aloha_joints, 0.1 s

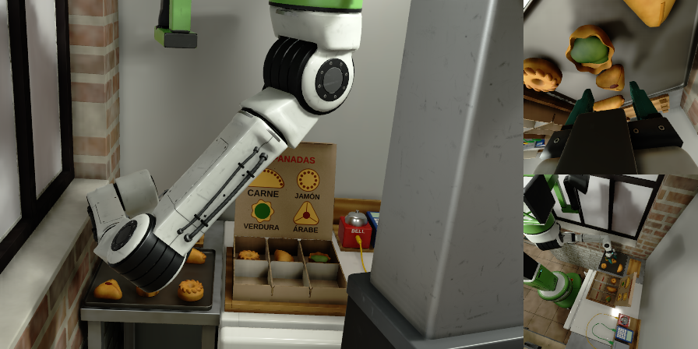R joints -106 44 102 98 -59 -68 -138, 701 168 49, 33 -25 -91, 61 79 0, 67. Torso joints 601. Base. Camera -514 373 696, 89 -32 -33, -32 -95 7
[-1.843, 0.767, 1.785, 1.705, -1.028, -1.191, -2.403, 0.72, 0.601, 0.000, 0.000, 0.000]

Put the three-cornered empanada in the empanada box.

[-1.842, 0.752, 1.801, 1.656, -1.027, -1.156, -2.361, 0.72, 0.601, 0.000, 0.000, 0.000]
